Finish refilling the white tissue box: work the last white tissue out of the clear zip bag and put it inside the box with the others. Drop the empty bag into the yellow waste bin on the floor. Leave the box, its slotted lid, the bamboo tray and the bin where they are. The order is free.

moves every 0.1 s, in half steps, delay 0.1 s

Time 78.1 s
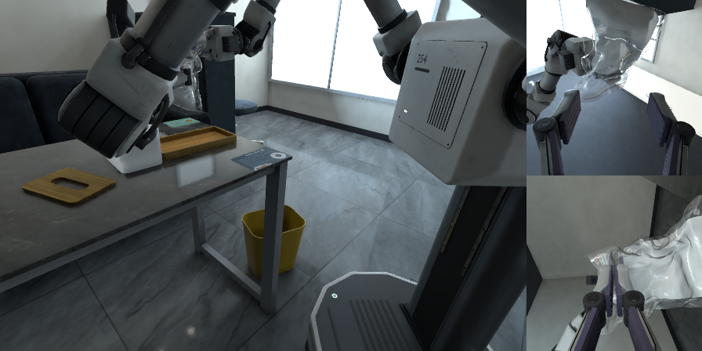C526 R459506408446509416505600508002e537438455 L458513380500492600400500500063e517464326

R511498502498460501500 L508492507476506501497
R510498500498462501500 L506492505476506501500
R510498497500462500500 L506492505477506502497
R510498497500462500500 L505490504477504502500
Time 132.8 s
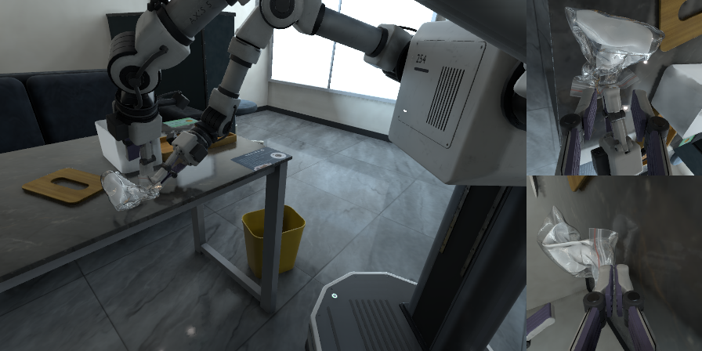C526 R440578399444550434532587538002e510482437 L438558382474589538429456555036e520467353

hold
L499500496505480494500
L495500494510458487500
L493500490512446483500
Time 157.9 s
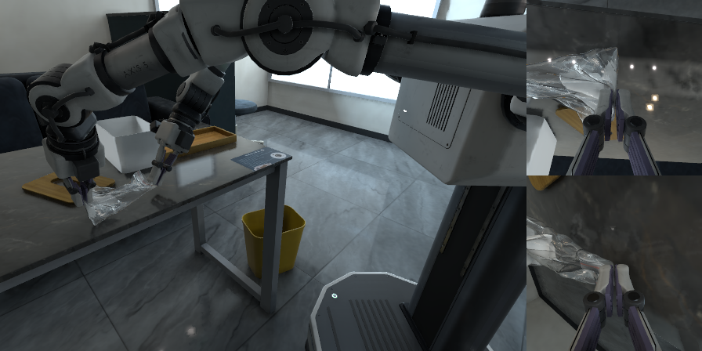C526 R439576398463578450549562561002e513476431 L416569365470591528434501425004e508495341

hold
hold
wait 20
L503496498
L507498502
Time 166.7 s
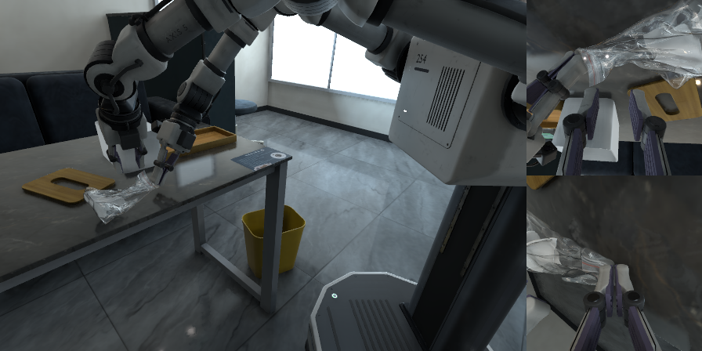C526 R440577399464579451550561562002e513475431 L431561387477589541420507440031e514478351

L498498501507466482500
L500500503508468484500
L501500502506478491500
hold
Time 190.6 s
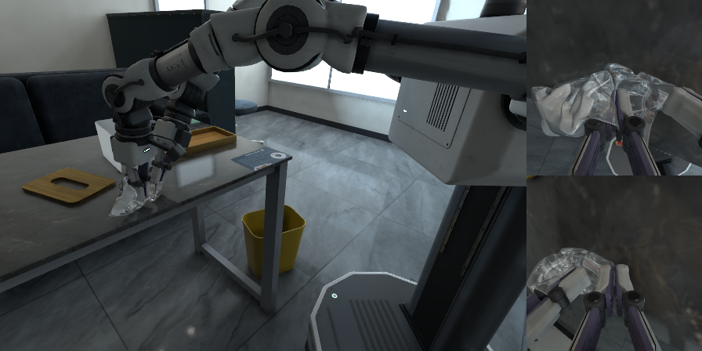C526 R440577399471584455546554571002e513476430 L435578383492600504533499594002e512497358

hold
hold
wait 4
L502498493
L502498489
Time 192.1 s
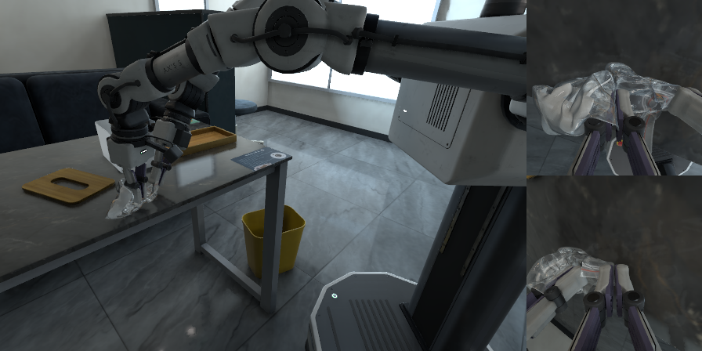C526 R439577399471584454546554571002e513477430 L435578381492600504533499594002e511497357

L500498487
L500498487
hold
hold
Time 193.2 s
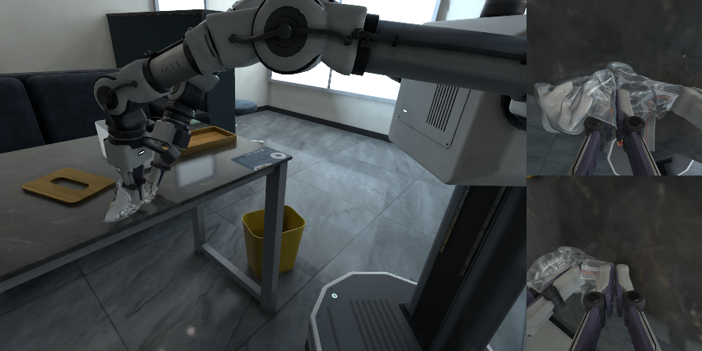C526 R439577398471584454546554570002e513477430 L434578380492600505533498594002e511497356

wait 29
L502498489
L499498486
L500498483
L500500483
hold
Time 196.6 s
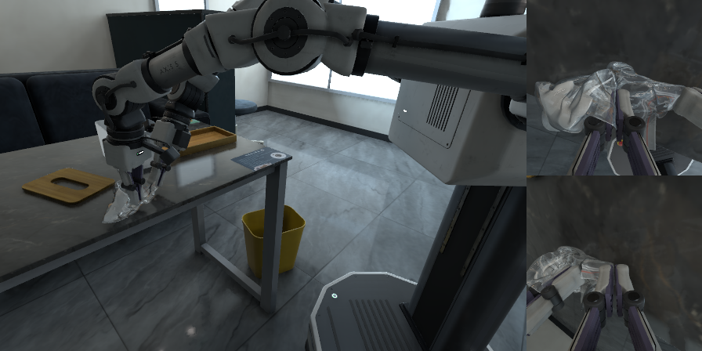C526 R439577398471584454546555570002e513477430 L434578379492600505533498594002e511498356

hold
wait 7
L500498483
L498498481
L498498481
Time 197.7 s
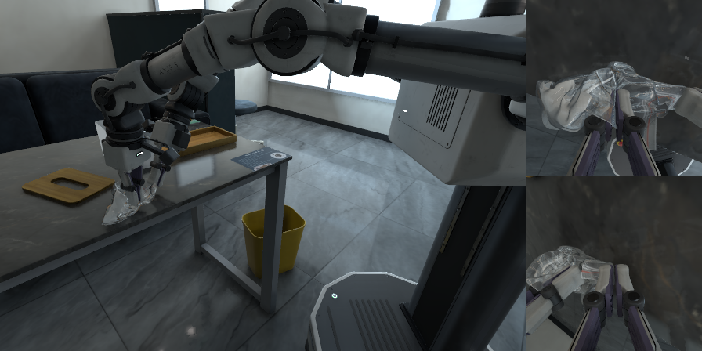C526 R439577398471584454546555570002e513477430 L434578379492600505533497594002e511498355

hold
hold
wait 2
L498498481
L499498478
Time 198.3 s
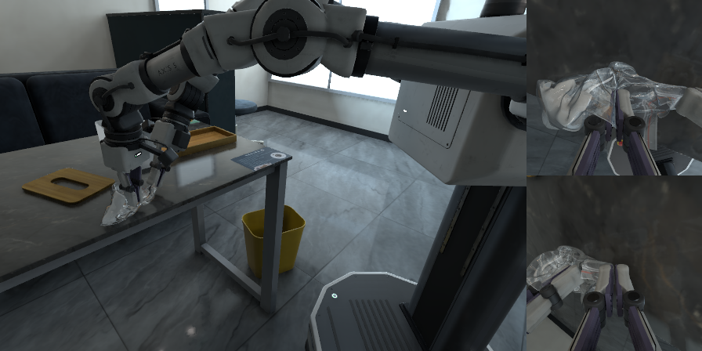C526 R439577397471584454546555570002e513477430 L434578378493600506533497594002e510498355

L499498478
hold
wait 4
L500496480
L498496477
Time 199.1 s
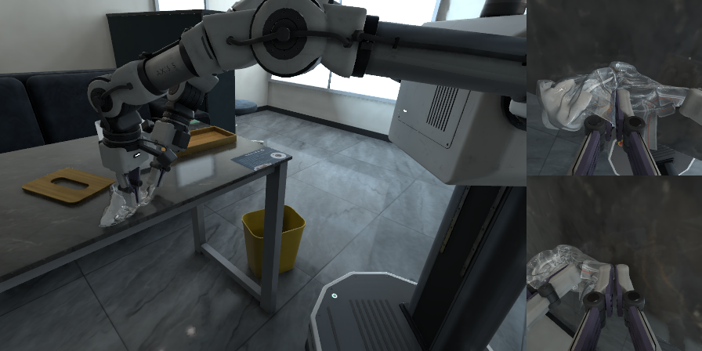C526 R439577397471584453545555570002e513477430 L433578377492600506533497594002e510498355

hold
hold
hold
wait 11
L503498490
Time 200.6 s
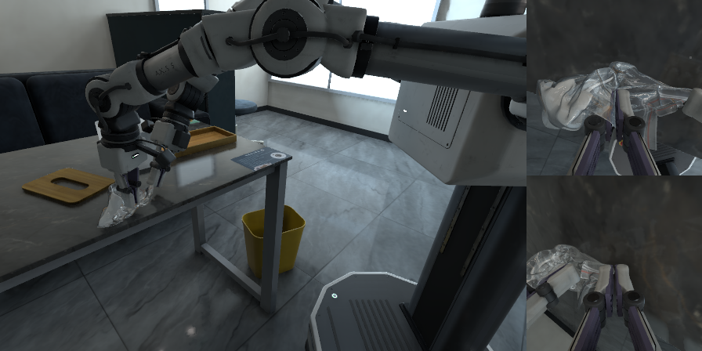C526 R439577397471584453545555570002e513477430 L433578377493600506534497594002e510498354

L505498496
L507498502
L508496504
L508496507
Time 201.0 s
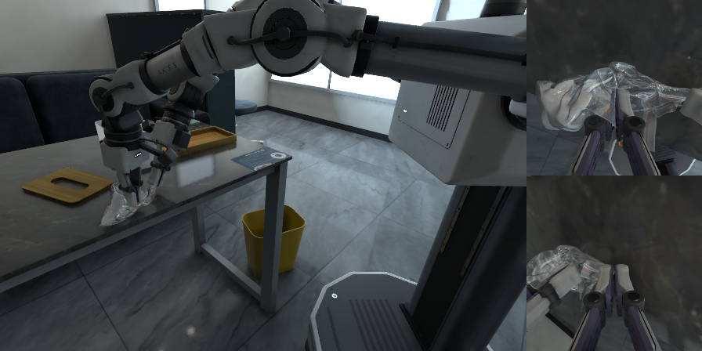C526 R439577398471584454545554571002e513477430 L434578378492600505533498594002e511498355

L509498508
L508498507
L506498501
hold
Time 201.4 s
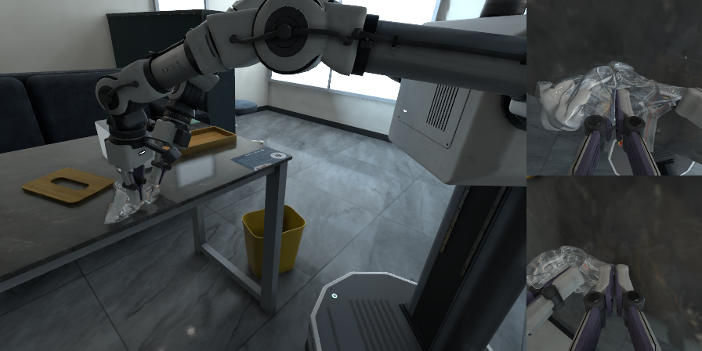C526 R439577399471584455546554571001e513476430 L434578380492600504533499594002e511497357

hold
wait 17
L504498499498514501500
L504498499497528502500
L504496499496536501500
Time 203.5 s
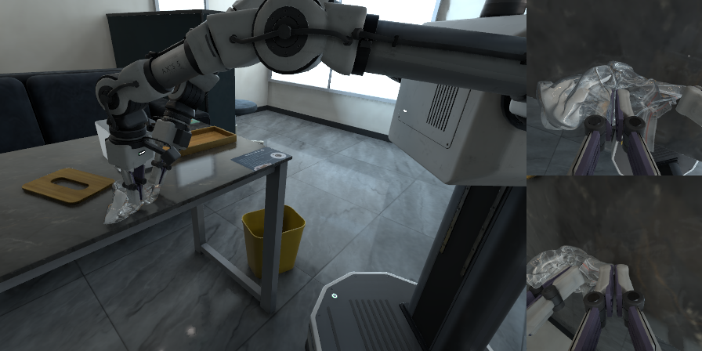C526 R439577399471584455546554571001e513476430 L434578380492600504539500592002e511497357

L504496499496536501500
L504498499496536501500
L504498499497536502500
L504498499497538502500
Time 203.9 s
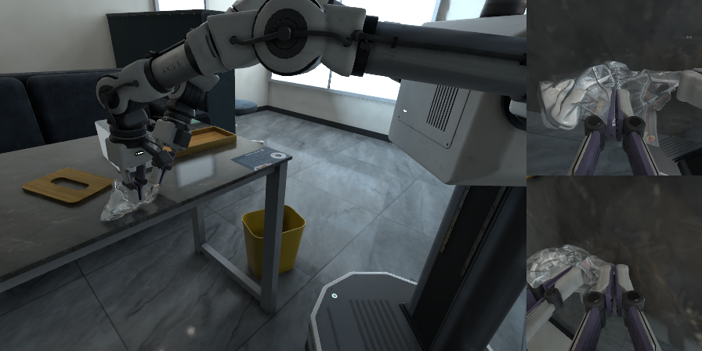C526 R440577399471584455546554571001e513476430 L434578381492600503562502578002e511498357

L504498499497538502500
L506498498496536501500
L506498498496536501500
L506498498496538501500
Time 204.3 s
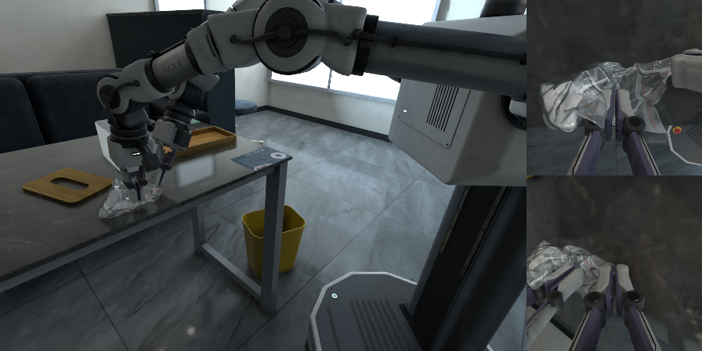C526 R440577399471584455546554571001e513476430 L435578381492600503580505560002e511498357

L506498501497538502500
L504498499497538502500
L504498499496536501500
L506500498496536501500
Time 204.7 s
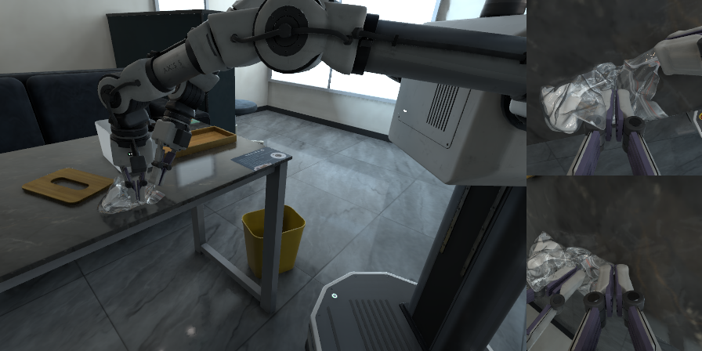C526 R440577399471584455546554571001e513476430 L435577381491600504591506541002e511497358

L506500498496538501500
L504498499497538502500
L504498499497536502500
L506498498497522502500
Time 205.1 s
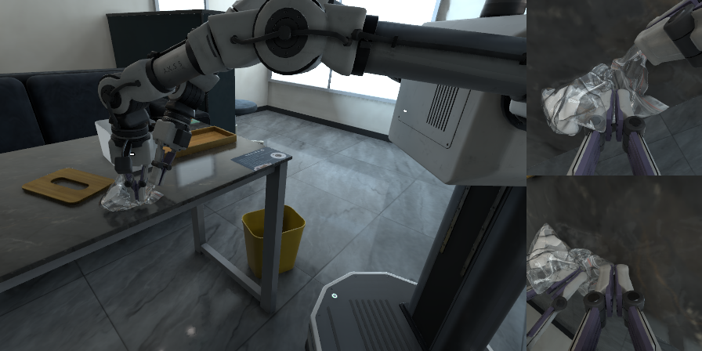C526 R440577399471584455546554571001e513476430 L435578382492600504598508517002e511498358

L506498498497510500500
hold
hold
hold
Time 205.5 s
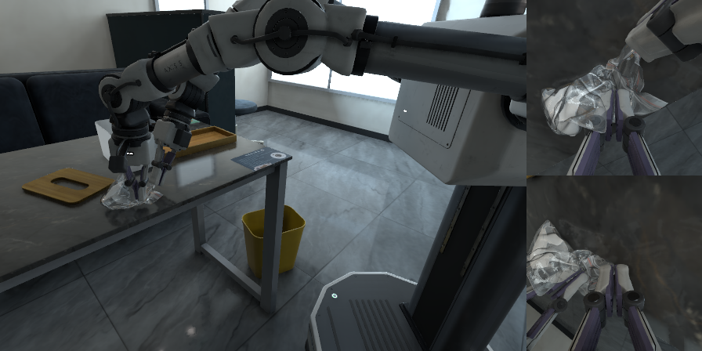C526 R439577399471584455546554571001e513476430 L435578382492600503599508510002e511498358

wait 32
L502498493
L502498489
L502498486
L502498486
L502498489498500501500
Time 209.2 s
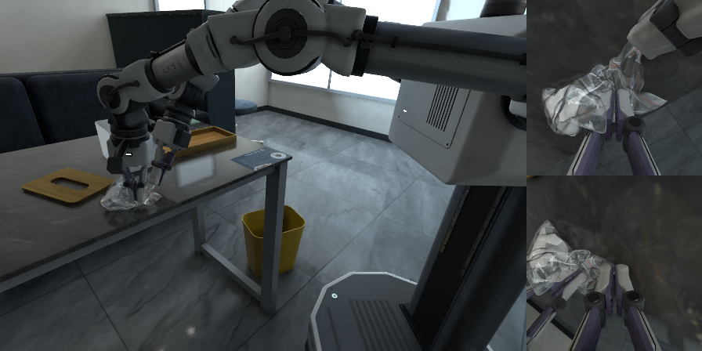C526 R439577399471584454546554571001e513477430 L435578381492600504599508510002e511498357

hold
hold
L505498494
hold
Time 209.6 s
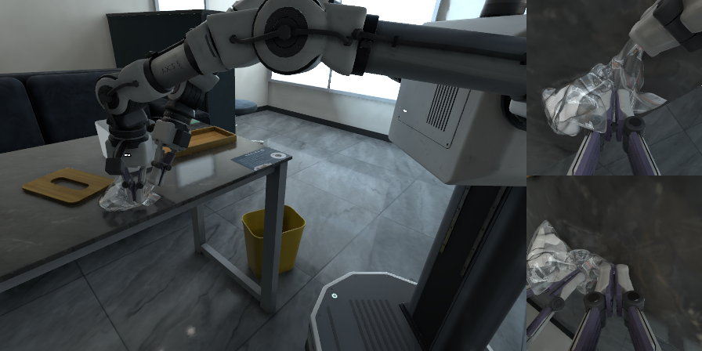C526 R439577398471584454546554571001e513477430 L434578380492600504599508510002e511497357

hold
hold
L502498489
L502498486
L502500486
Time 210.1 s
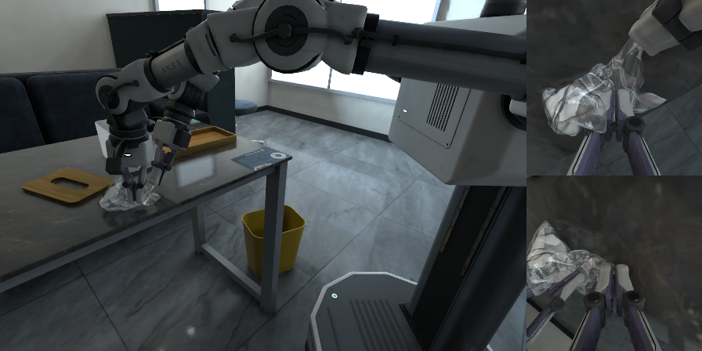C526 R439577399471584454546554571001e513477430 L434577380492600504599508510002e511497357

hold
hold
L504498492
hold
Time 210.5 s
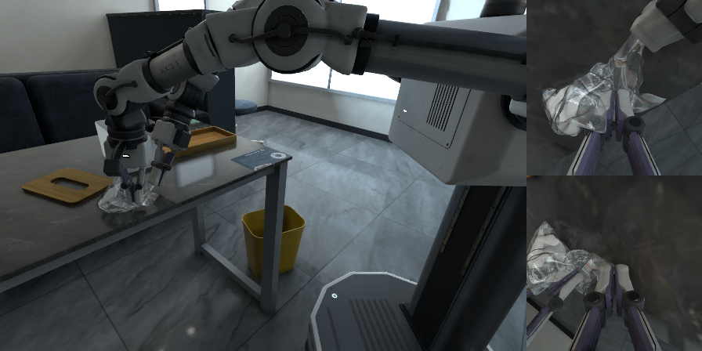C526 R439577398471584454546554571001e513477430 L434578379492600504599508510002e511497356

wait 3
L502498489
L501498484
L501498484
hold
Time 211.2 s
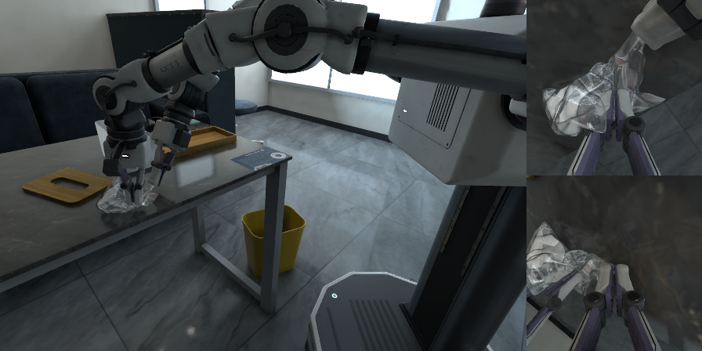C526 R439577398471584454546554571001e513477430 L434577379492600504599508510002e511497356

hold
hold
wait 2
L502500486
L501500482
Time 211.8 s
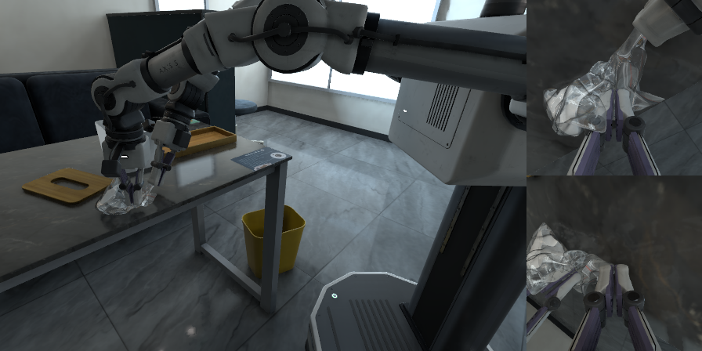C526 R439577398471584454546554571001e513477430 L434577378492600504599508510002e511497356

hold
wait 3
L503498490
L502498489
L501498484
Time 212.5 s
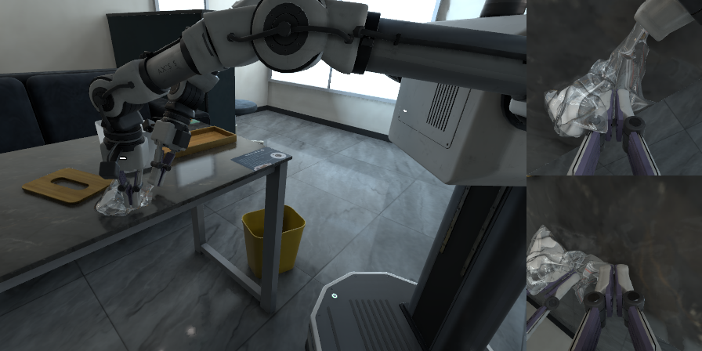C526 R439577398471584454545554571001e513477430 L434578377492600504599508509002e511497355

L501498482
hold
hold
hold
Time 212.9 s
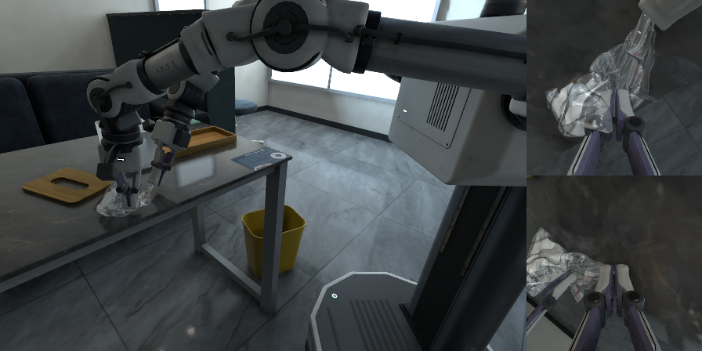C526 R439577398471584454546554571001e513477430 L433578375492600504599508509002e510496354

hold
hold
L502498489
L501498484
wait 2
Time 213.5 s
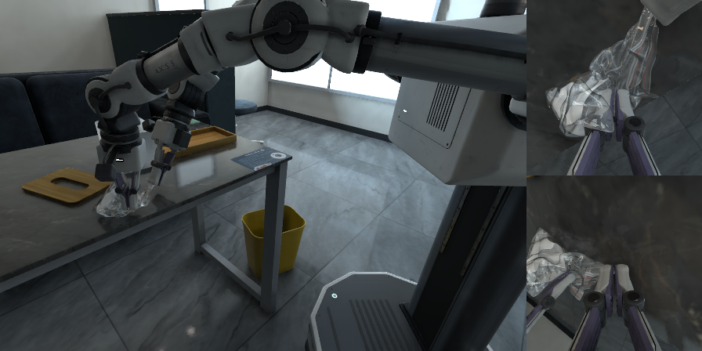C526 R439577398471584454545554571002e513477430 L433578374492600504599508509002e510496354

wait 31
L500498487
L500498483
L500498483
hold
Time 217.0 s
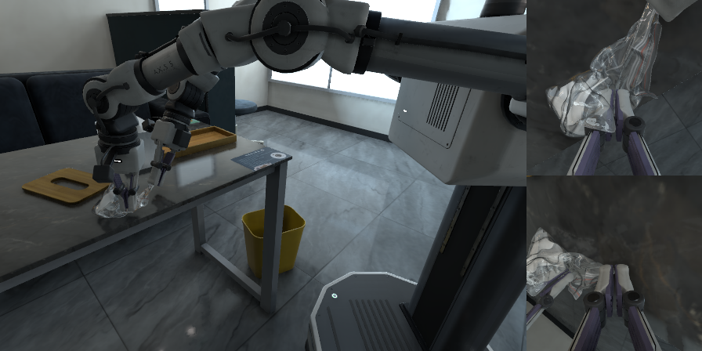C526 R439577398471584454545554571002e513477430 L433578373492600504599508510002e510497353

hold
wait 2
L503496490498496501500
L506492498500484500500
L508490504503468500500
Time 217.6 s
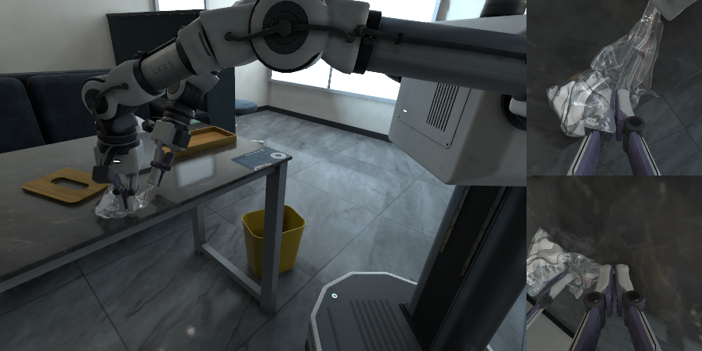C526 R439577398471584454545554571002e513477430 L433577373492600505599508513002e510496353

L510488510503460500500
L511484514506458501500
L509484516506456501500
L507482512507456500500
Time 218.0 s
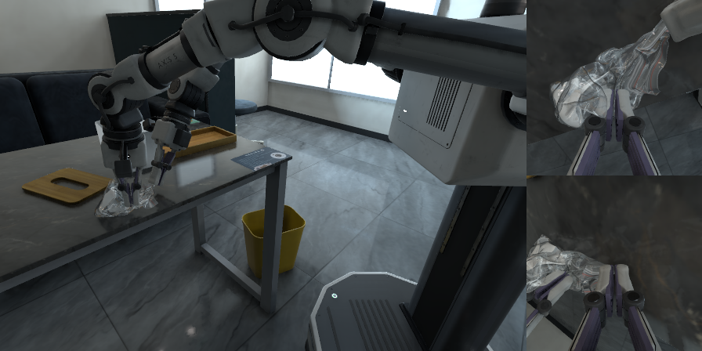C526 R439576399471584454546554571001e513476430 L434575376490599505591507540002e511492355

L506482511507458500500
L503480510507458500500
L503480510507458500500
L503478510508458501500
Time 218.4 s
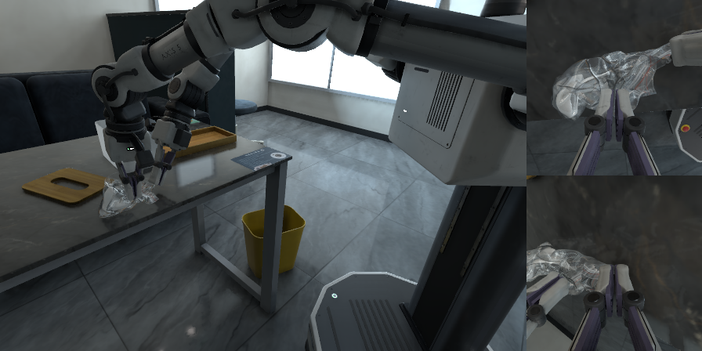C526 R439577399471584455546554571001e513476430 L434572379489599507576504565002e512489356

L503480508508458501500
L502482506507462500500
L502486503504474499500
hold
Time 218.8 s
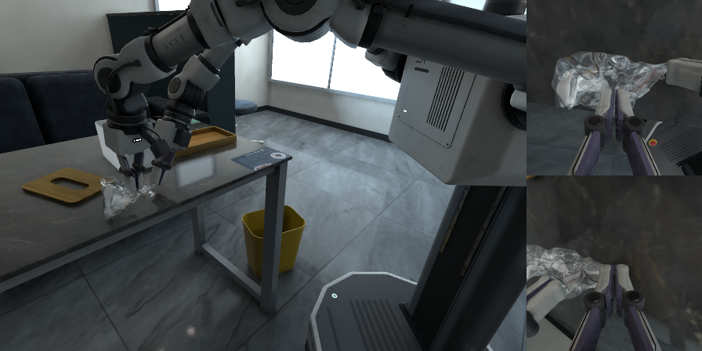C526 R439576399471584455546554571001e513476430 L434569380487599509559500581002e513487357

hold
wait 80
R504500502502500499513
hold
hold
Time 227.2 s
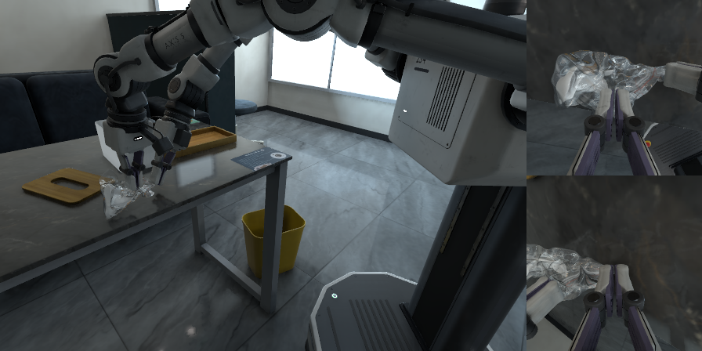C526 R439576399471584455546554571009e513476430 L434569380487599509556500583002e513486357

hold
hold
R504486499
R506472501500500500495
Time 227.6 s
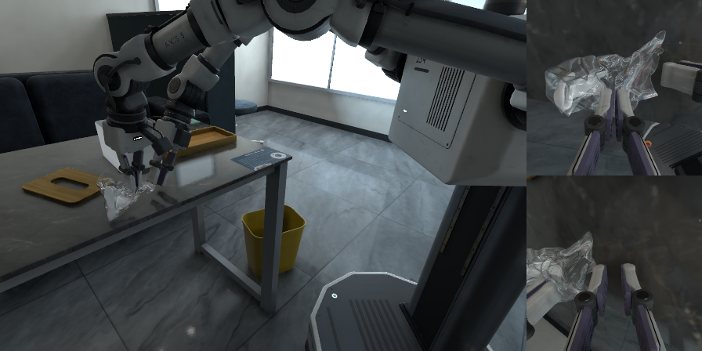C526 R440577399472585455546553571015e513476430 L434569380487599509556500583002e513486357

R507466500498498501500
R506472495495498504488
R503480488494498505500
R500488480492496506500
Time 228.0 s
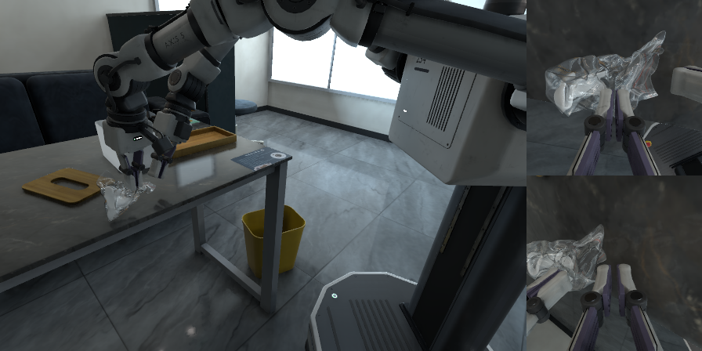C526 R440571399471584454545554571000e515472430 L434569380487599509557500582002e513486357

R500492483494496505500
hold
R501504494497498502500
R500514490494496505500
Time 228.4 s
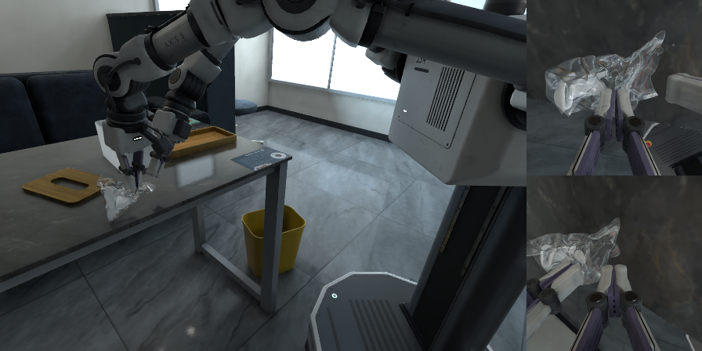C526 R440570396470581450542558569000e515472429 L434569380487599509557500582002e513486357

R496520485491496504500
R495522484491496504500
R499516488
hold
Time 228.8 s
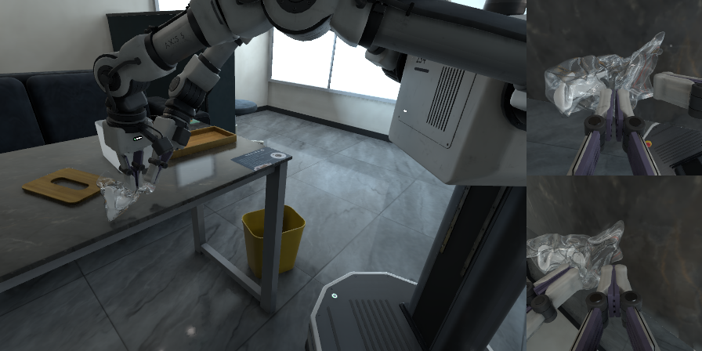C526 R439574393469578445538563567000e513477430 L434569380487599509557500582002e513486357

hold
hold
hold
hold
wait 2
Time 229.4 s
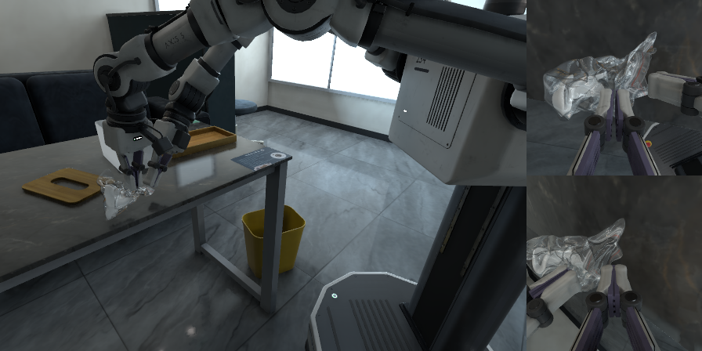C526 R439575393469577445538563567000e513477430 L434569380487599509557500582002e513486357

hold
hold
R502498499
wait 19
R503498500
R496496505498500501500
R489496508
R486498505497496502500
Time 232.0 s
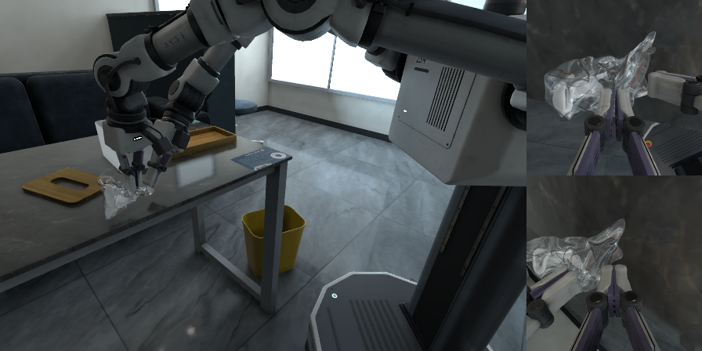C526 R438574394469577444538564567000e512478431 L434569380487599509557500582002e513486357

R488500497495492504500
R491502492495488504500
R494504489495488504500
R496506488497492502500
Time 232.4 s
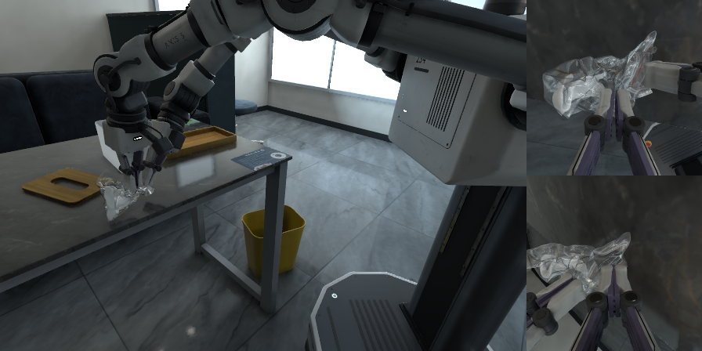C526 R435575393470575441534566567000e511481432 L434569380487599509557500582002e513486357

R498508487498496501500
R498506487
R498506487
R501504492
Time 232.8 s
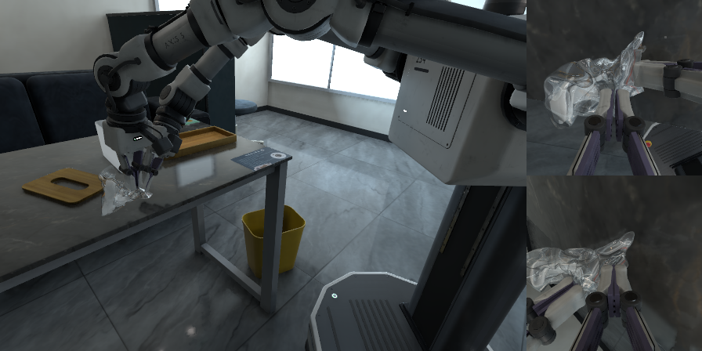C526 R434576391472574439531567567000e510486432 L434569380487599509557500582002e513486357

hold
hold
hold
hold
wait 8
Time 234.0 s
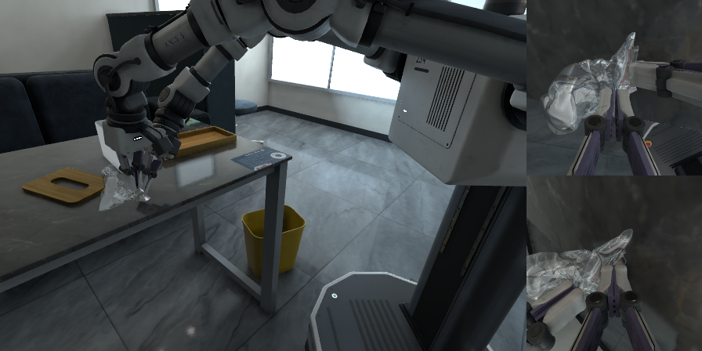C526 R433577390472574439531567567000e510486432 L434569380487599509557500582002e513486357

hold
hold
hold
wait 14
R510494513497502502500
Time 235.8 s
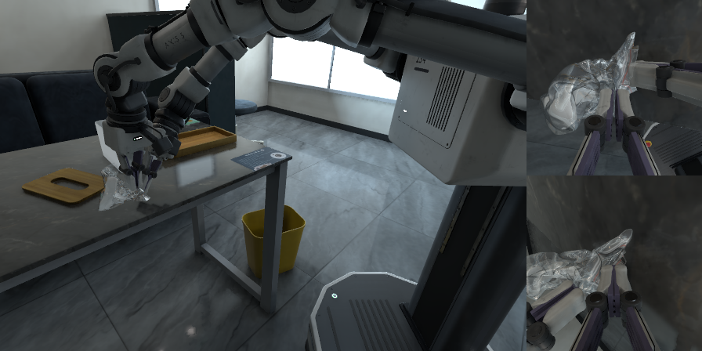C526 R433577390472574439531567567000e510486432 L434569380487599509557500582002e513486357

R516490525491502504500
R521486534489502506500
R520488533489502506500
R515494534483504508500 L504502502
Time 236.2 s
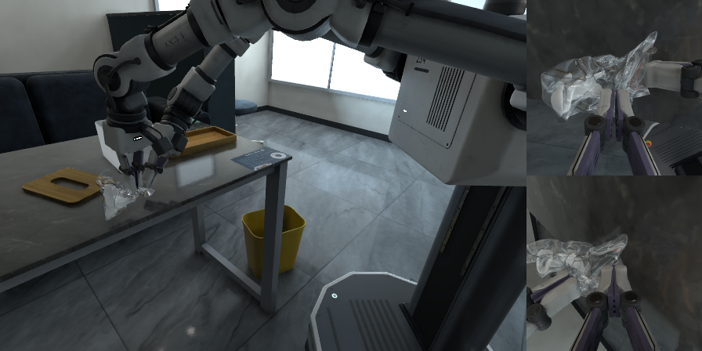C526 R436575395469570435529572563000e510483435 L434569380487599509557500582002e513486357

R511500534479506508500 L504508502
R506504538476506511500 L504510505
R505504536477506512500 L502508503
R504502522484504509500 L502504503
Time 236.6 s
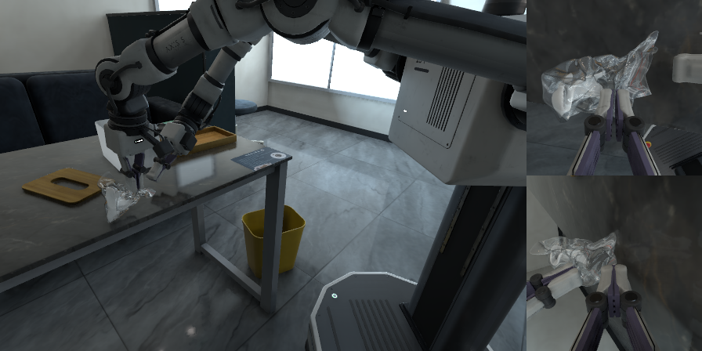C526 R438576402462558428527582551000e509482442 L434570381487599509557500582002e513487357

R503498508
hold
hold
hold
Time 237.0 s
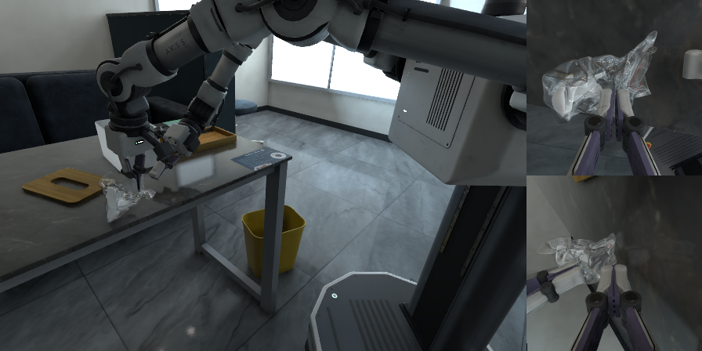C526 R438576404460553425525585547000e508484446 L434571381487599509557500582002e513488357

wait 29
R500498497498500501500
R496496488492494503500
R489494478485490506500
R488498474485490506500
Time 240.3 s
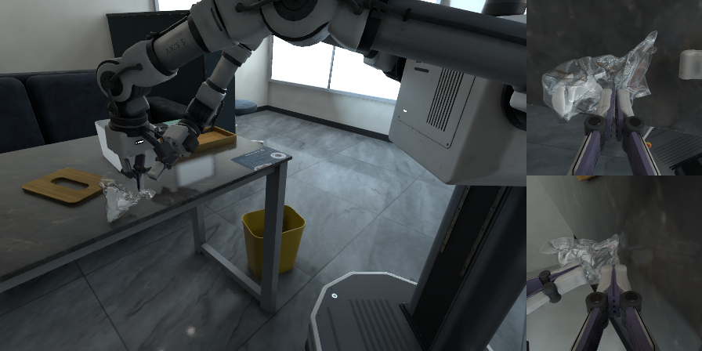C526 R437576403461550423523587545000e508485446 L434571381487599509557500582002e513488357

R489502476489494506500
R492504479
R494504479
R493504480
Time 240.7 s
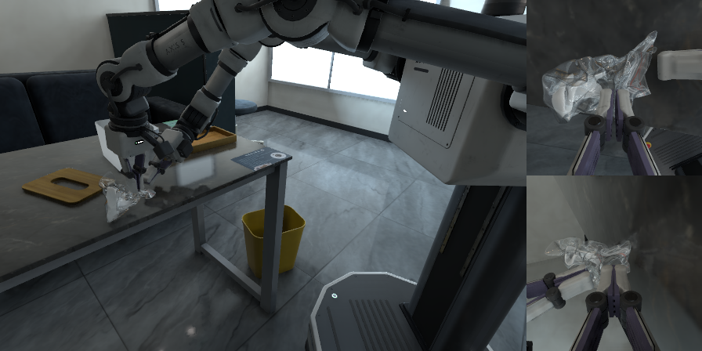C526 R434576398463544418519590540000e506492445 L434571381487599509557500582002e513488357

R494506479
R496506481
R497506482
R495504484
